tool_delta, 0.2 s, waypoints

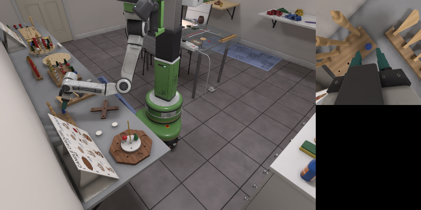R -639 859 982, -42 90 -6, -16 -1 99, 46. Base. Camera 1718, 0 66 75, 100 -1 0

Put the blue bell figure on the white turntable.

R500499514500499500500 B500500500
